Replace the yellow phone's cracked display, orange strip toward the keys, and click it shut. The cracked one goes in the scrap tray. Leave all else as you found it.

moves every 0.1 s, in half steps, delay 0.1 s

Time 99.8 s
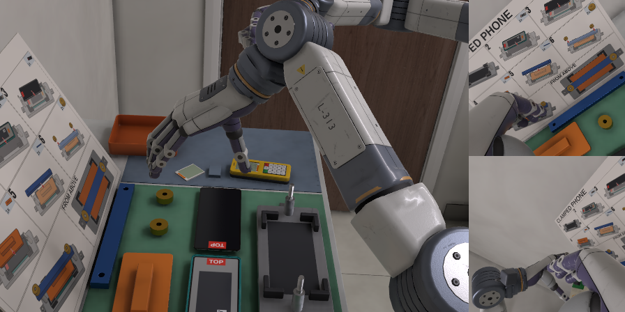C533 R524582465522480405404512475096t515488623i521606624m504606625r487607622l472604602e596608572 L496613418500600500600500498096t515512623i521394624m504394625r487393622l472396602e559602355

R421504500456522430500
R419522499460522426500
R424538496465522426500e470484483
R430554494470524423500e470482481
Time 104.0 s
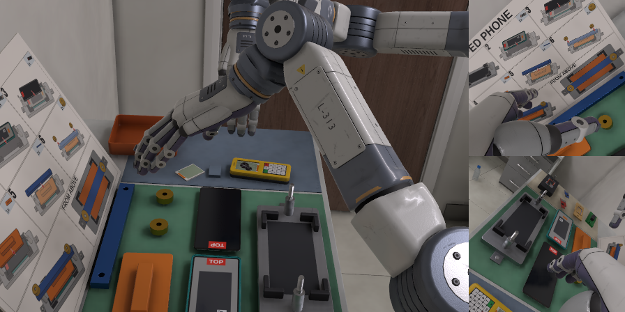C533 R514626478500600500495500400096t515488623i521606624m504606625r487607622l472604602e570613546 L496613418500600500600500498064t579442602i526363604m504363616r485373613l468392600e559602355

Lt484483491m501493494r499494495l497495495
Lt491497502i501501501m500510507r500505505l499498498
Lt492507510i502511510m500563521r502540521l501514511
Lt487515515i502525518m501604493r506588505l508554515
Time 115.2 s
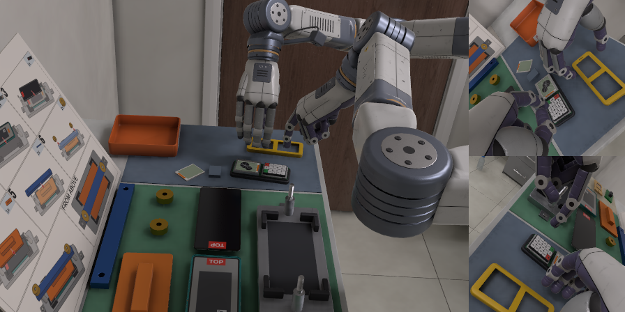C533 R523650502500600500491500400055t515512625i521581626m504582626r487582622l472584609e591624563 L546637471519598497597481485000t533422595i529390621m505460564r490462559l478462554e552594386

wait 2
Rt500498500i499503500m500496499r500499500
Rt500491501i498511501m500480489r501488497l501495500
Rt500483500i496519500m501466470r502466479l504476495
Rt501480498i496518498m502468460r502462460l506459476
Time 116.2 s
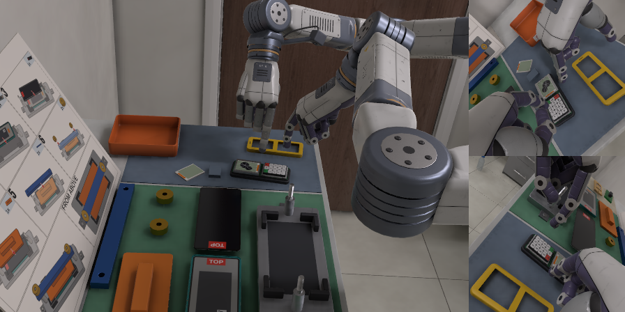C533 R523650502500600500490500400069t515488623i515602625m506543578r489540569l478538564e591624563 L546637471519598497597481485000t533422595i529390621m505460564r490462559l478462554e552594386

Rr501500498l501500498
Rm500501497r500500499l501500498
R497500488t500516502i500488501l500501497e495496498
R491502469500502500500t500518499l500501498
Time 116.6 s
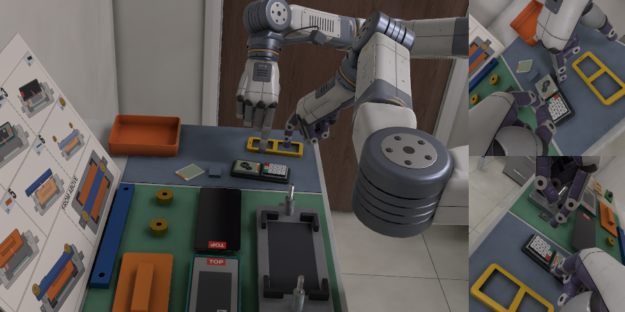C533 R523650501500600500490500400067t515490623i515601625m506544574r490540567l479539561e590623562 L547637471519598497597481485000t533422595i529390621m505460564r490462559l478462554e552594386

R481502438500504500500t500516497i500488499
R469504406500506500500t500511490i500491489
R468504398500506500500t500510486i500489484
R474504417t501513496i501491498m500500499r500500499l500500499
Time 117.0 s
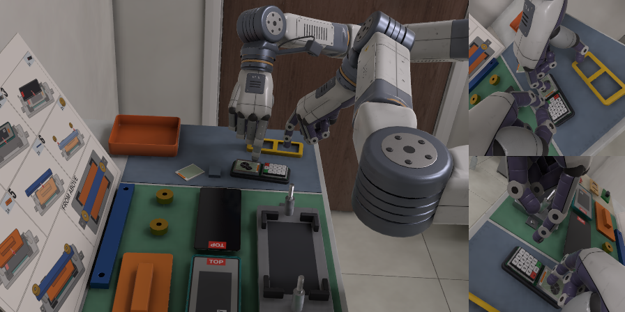C533 R519650488501600500488500401039t515509618i515584620m506544574r490540566l479539560e584625557 L547637471519598497597481485000t533422595i529390621m505460564r490462559l478462554e552594386

R486502449499504503500t500500498i500500497m501500500
R495500478499502503500t500503495i500496494m500499500
Rt500497495i500500492m500500501 L495502502
Ri500500496l501500500 L481504502e500492500
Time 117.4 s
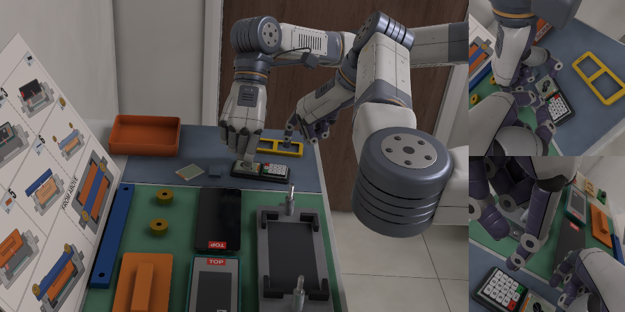C533 R516651479500600500486500401029t516516609i516577610m506543574r490540566l478539559e578626549 L546637471519598497597481485000t533422595i529390621m505460564r490462559l478462554e552594386

Rt500498499i500502499 L470514500e500502496
Rr500500501 L465530500500502500500e500512496
L472540501
L485534500
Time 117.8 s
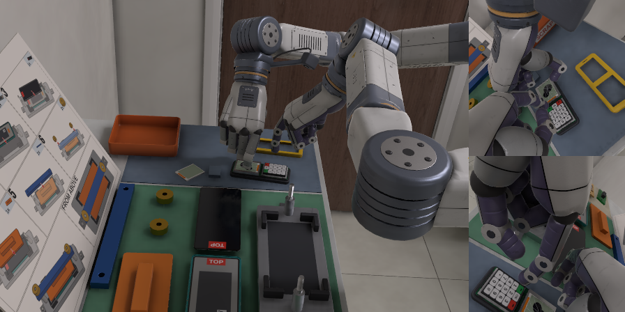C533 R516651479500600500486500401032t516515609i516579609m506544575r490540566l479539559e578626550 L540643472519598497597481484000t533422595i529390621m505460564r490462559l478462554e552596385

L496520502
L502510499
hold
hold
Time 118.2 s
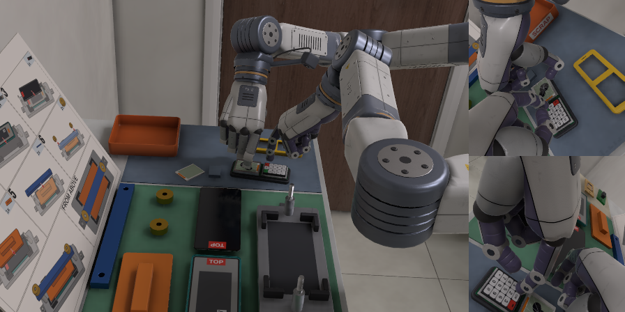C533 R516651479500600500486500401032t516515608i516579609m506544575r490540566l479539559e578626550 L540645472519598497597481484000t533422595i529390621m505460564r490462559l478462554e552597385

hold
R499518503 L499510503
R497532503 L498520505
R499536503 L500522504
R499524503 L499514503
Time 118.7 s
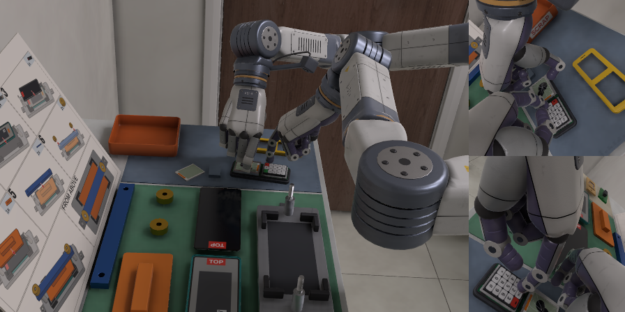C533 R516655480500600500486500401032t516515608i516579609m506544575r490540566l479539559e579628550 L540648472519598497597481484000t533422595i529390621m505460564r490462559l478462554e552599386

R500512500 L500506500
R500504500e501494502
hold
hold
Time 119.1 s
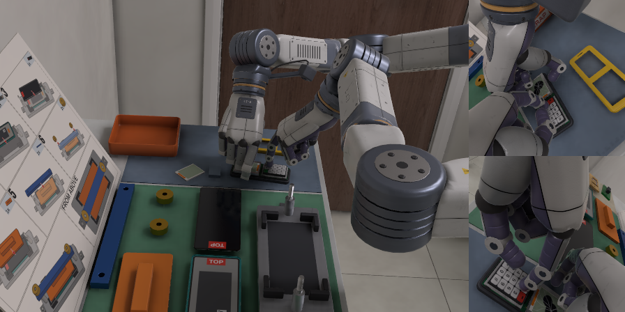C533 R516657480500600500486500401032t516515608i516579609m506544575r490540566l479539559e580629550 L540649472519598497597481484000t533422595i529390621m505460564r490462559l478462554e552599386

hold
Rt502511498i502488499 L500506500
L502512499
Rt501510498 L504516498
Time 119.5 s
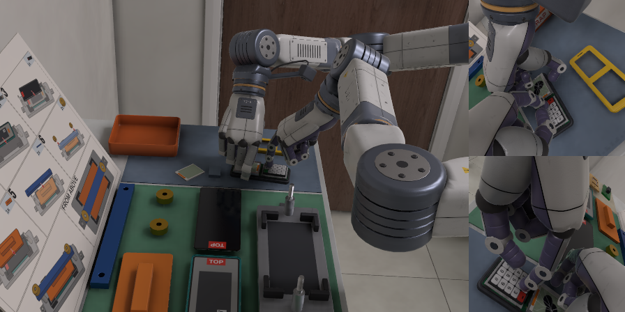C533 R516657480500600500486500401029t516516608i516577609m506544575r490540566l479539559e580628550 L540649472519598497597481484000t533422595i529390621m505460564r490462559l478462554e552599386

Rt500503499i500499499 L504518498i500501501
Rt500501498i501494497m500500498r500500498l500500499 L504518498
Rt500502498m500500497r500500497l500500498 L502518499
R498498501t500504498i501491497m500500497
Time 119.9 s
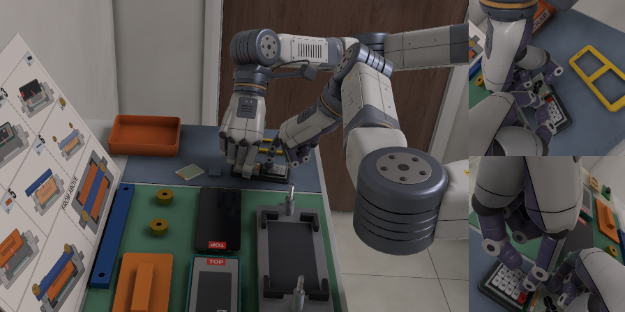C533 R516657480500600500486500401021t517522607i517571608m506544574r490540566l479539559e580628550 L540650472516599498597484484000t533422595i529389621m505460564r490462559l478462554e552600385

R498494501t500506498m500500497r500500497l500500498 Li500503501
R496494502t500507498i501491497m500500497l500501498 Li500504501
R496492502m500500497r500501498
R496490502t500508497i501490496r500501498l500501498 Li500504502
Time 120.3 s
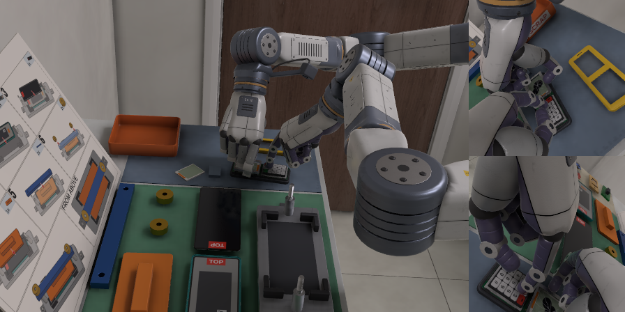C533 R516656480500600500486500401021t517521607i517571608m506544570r490540562l479540556e580628550 L540650472515599498597485484000t533422595i529388621m505460564r490462559l478462554e552600385

R498488501
R498492501t500510497i502489496m500500498r500501498 Li500505502
R498498501499500498500 Li500505502
Rt500511496i502487495l501500499
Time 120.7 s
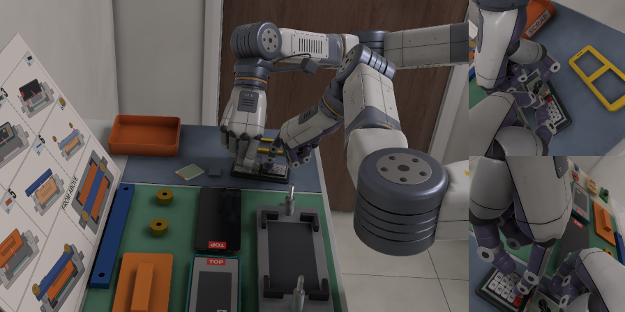C533 R516654480499600500486500401021t517521607i517571608m506544568r490541560l478541555e579627550 L540650472515599498598485484000t533422595i529388621m505460564r490462559l478462554e552600385

Li500506502
Rt500512496i502486495m500500499r500500499
Rt501513495i503486494l500500499
R496502502 Li500506502
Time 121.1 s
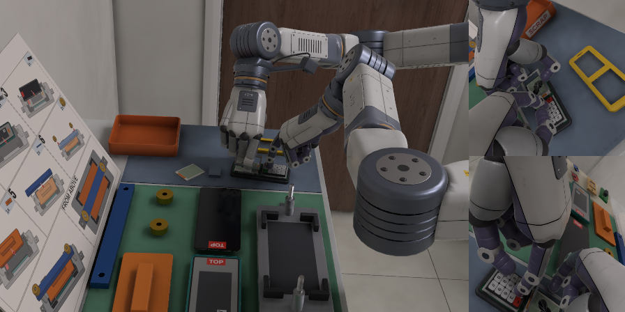C533 R516653480500600500486500401021t517521607i517570608m506544566r490541559l479541554e579627550 L540650472515599498598485484000t533422595i529389621m505460564r490462559l478462554e552600385

R495504502t501514495i503485493m500501499r499501499
Li500506502
Rt501516494i502483492m500501498r500501498l500501499 Li500507502
hold
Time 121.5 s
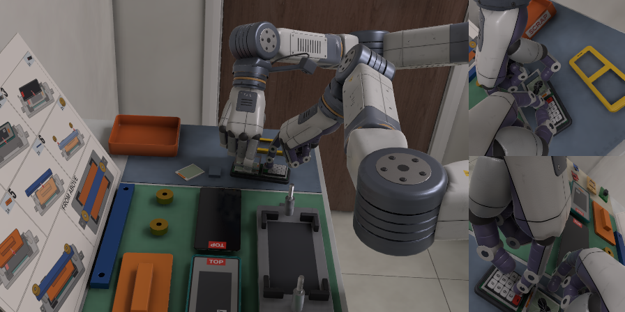C533 R516654480500600500486500401022t517521607i518570608m506545565r490542558l478541553e579627550 L540650472515599498598485484000t533422595i529389621m505460564r490462559l478462554e552600385

Li500507503
Rt500518493i503482491m500500499l500500499
R492498508 L497508499
R483494521 L491496500
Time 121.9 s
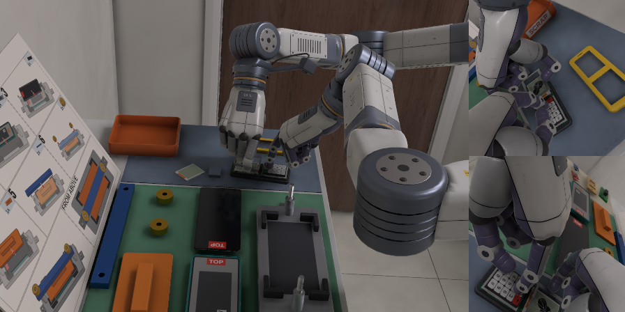C533 R515654480500600500486500401022t517521607i517570608m506545563r490543557l478542552e579627550 L540650472515599498597484484000t533422595i529390622m505460564r490462559l478462554e552600385

R469494544 L492480501
R458496569 L504464500i500505501
R455502577500502500500 L511454495i500498499
R463510565 L511456484499498498500i500495498
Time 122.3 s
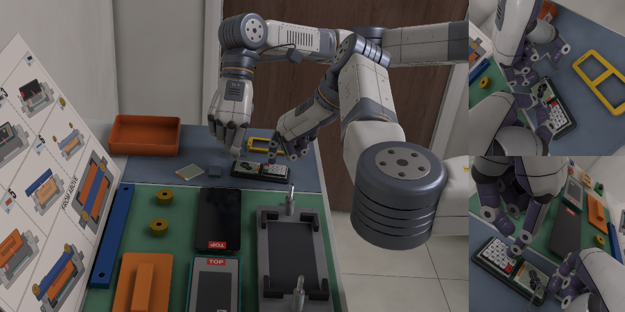C533 R509653490500600500486500401022t517521607i517570608m506545563r490543557l478541551e579625551 L540645472518598497597481484000t533422595i529397624m505460564r490462559l478462554e552598386

R476520539 L506448460499496498500i500494498
R488528516e499502498 L508426429500492500500e506456438
R496528502 L511412401500490500500
R502522499 L514418384500488500500
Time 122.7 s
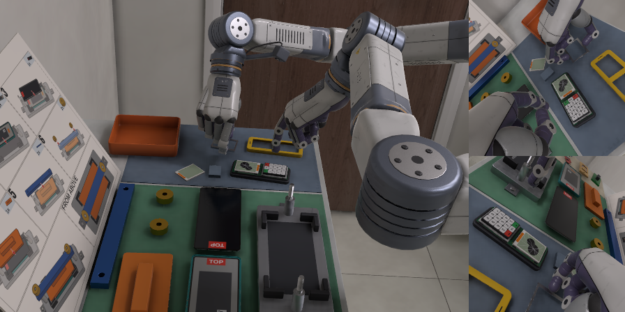C533 R505658497501600499485500401022t517521607i517570608m506545563r490543557l478541551e579624551 L541631460518598498598482489000t533422595i529391622m505460564r490462559l478462554e553590375

R502512499 L515444380499488498500e528474391
L515472380499488498500e540464388
L513490396499490498500e542470403
L511498425e534486433
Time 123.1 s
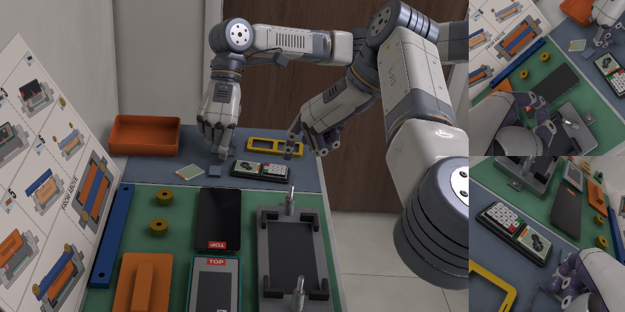C533 R505659497500600500485500401022t517521607i517570608m506545563r490543557l478541551e579625551 L544623437519598500598481497000t533422595i529390621m505460564r490462559l478462554e560584353

L506500458499496498500
L501502482
hold
hold
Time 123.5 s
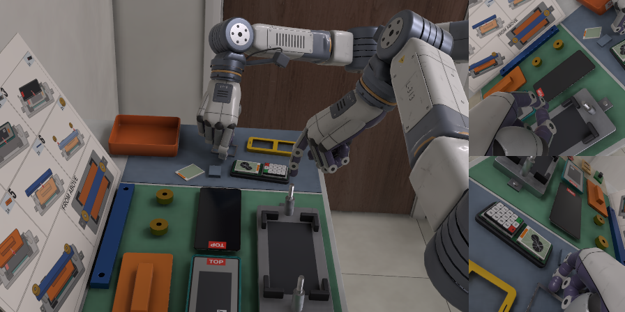C533 R505659497500600500485500401022t517521607i517570608m506545563r490543557l478541551e579625551 L545623431519598500598481498000t533422595i529390621m505460564r490462559l478462554e562584348

hold
hold
hold
R502500499
hold
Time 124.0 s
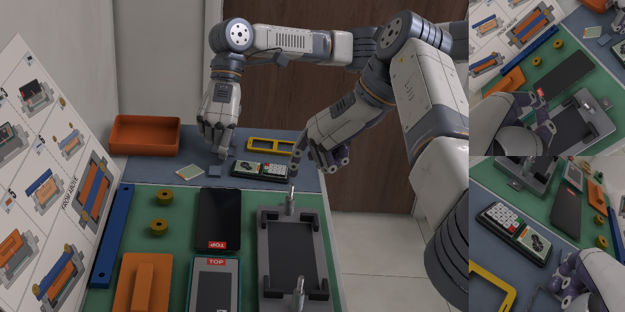C533 R505659497500600500485500401022t517521607i517570608m506545563r490543557l478541551e579625551 L545623431519598500598481498000t533422595i529390621m505460564r490462559l478462554e562584348

R502500499
hold
hold
Rt500509497i502490496
Rt499500500i500499500
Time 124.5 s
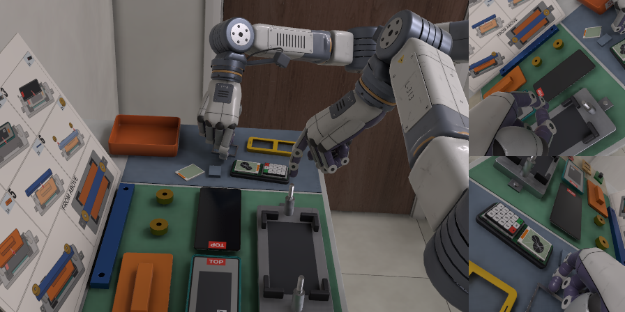C533 R505659497500600500485500401022t517521607i517570608m506545563r490543557l478541551e579625551 L545623431519598500598481498000t533422595i529390621m505460564r490462559l478462554e562584348

Rt500498500i500502500
Rt499496500i499504500
Rt500497500
Rt500500499m500499505r500499502l500499501
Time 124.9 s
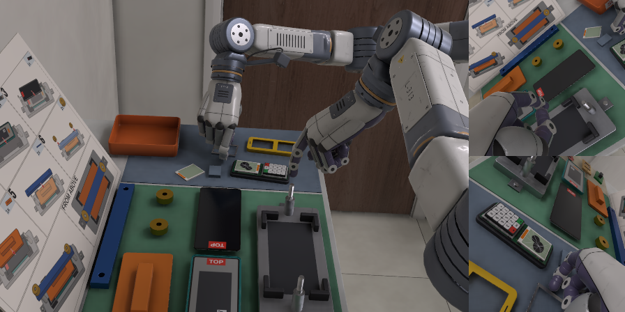C533 R505659497500600500485500401026t516518607i516573608m506545563r490543557l478541551e579625551 L545623431519598500598481498000t533422595i529390621m505460564r490462559l478462554e562584348

R500492500i500501499m500498507r500498506l501498505
R500480500m500498508l500499504
R505470491m500500506l500499503
R515472476r500500502l500500502
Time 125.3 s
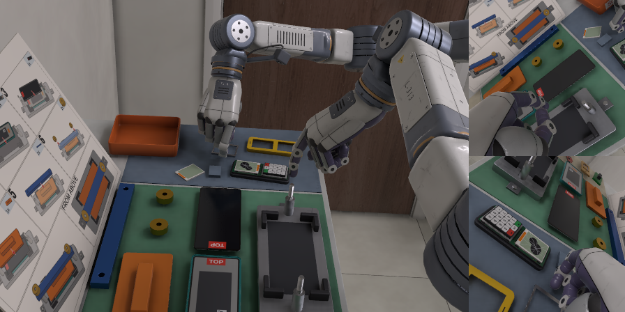C533 R505657497500600500485500401025t517519606i516575608m506543571r490541562l478540555e579625551 L545623431519598500598481498000t533422595i529390621m505460564r490462559l478462554e562584348

R530480454m500501502r500500502
R544492430500498500500r500500502l501500502
R546498425m500500501r500500502
R536500438r500500502l500500502
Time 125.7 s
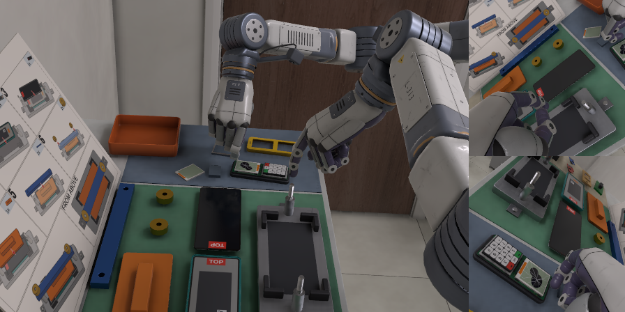C533 R513653485500600500486500401025t517519606i516575607m506544574r490540565l479539558e579626550 L545623431519598500598481498000t533422595i529390621m505460564r490462559l478462554e562584348

R521500464
R511502484l500500501
hold
hold
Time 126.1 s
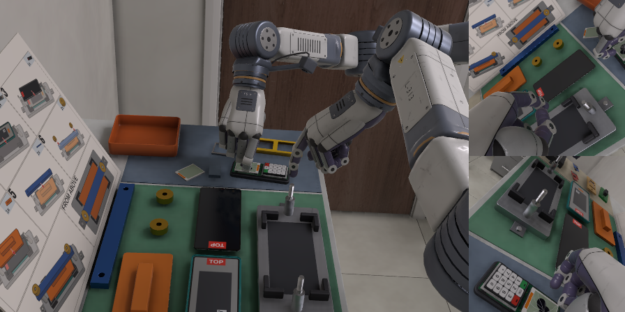C533 R516653480500600500486500401025t517519606i516575607m506544574r490540566l478539559e579627550 L545623431519598500598481498000t533422595i529390621m505460564r490462559l478462554e562584348

hold
R500510500
R500520500
R500522500
R500514500
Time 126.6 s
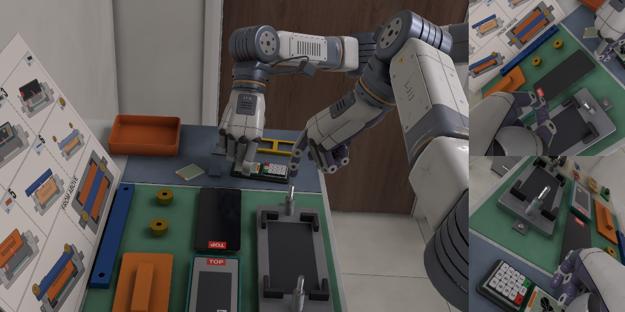C533 R516656480501600500486500401025t517519606i516575607m506544574r490540566l478539559e580628549 L545623431519598500598481498000t533422595i529390621m505460564r490462559l478462554e562584348

R500506500
hold
hold
Rt500505500i500495500
hold
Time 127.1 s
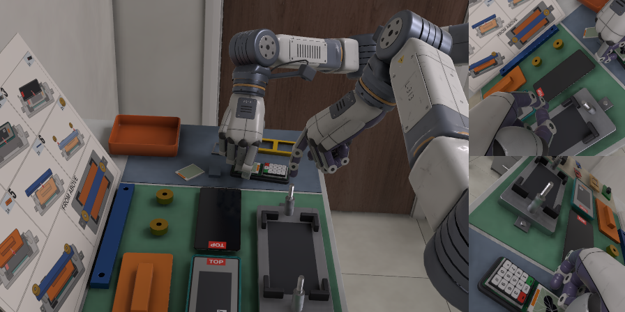C533 R516657480500600500486500401025t517519606i516575607m506544574r490540566l478539559e580628549 L545623431519598500598481498000t533422595i529390621m505460564r490462559l478462554e562584348

Rt500504500
Ri500496500
hold
Rt500502500
Rt500500499
Rt500504498i501495498m500500498r500500498l501500499
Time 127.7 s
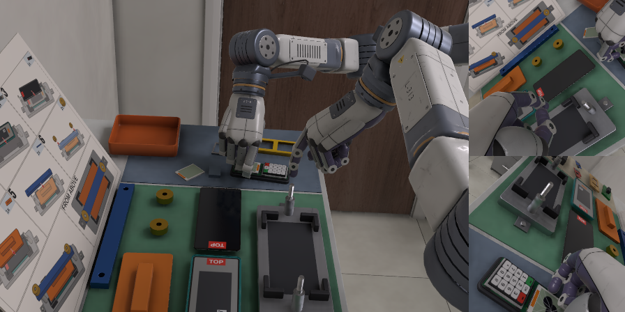C533 R516657480500600500486500401017t517524607i517568608m506544574r490540566l478539559e580628549 L545623431519598500598481498000t533422595i529390621m505460564r490462559l478462554e562584348

Rt501507497i502492496m500500497r500500497l501500497
Rt501508498i502491496m500500497
R500498500t501510497i502489496m500500497r500500497
R498484501m500500497r500500497l500500498
